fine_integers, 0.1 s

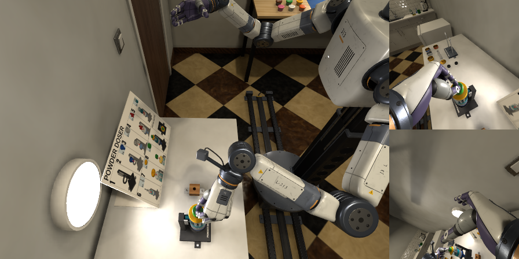R 645 -126 1343, 1 100 10, 100 -1 1, 96, tips 15 -12 123, 21 106 124, 4 106 125, -13 107 122, -28 104 102. L 592 466 1053, 44 -3 -90, -9 -100 -1, 0, tips 17 -39 124, 17 -53 125, 6 -43 74, -10 -40 66, -22 -39 59. Camera 583 654 1734, 4 -58 -81, -100 -5 -2
64538,-12583,134342,-11379,-11381,-12643,9600,1494,-1202,12307,2112,10563,12425,394,10631,12533,-1255,10666,12163,-2814,10435,10223,59193,46616,105307,30437,-1318,7069,0,1745,-3946,12358,1664,-5306,12472,639,-4330,7413,-980,-4003,6636,-2168,-3919,5925

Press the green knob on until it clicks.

64905,-12304,134225,-11410,-11374,-12611,9600,1492,-1200,12307,2112,10562,12425,393,10631,12533,-1256,10666,12164,-2815,10434,10224,59353,46681,104387,30458,-1321,6718,0,1538,-4450,12159,1658,-4909,12275,639,-4330,7113,-980,-4003,6338,-2068,-3919,5725
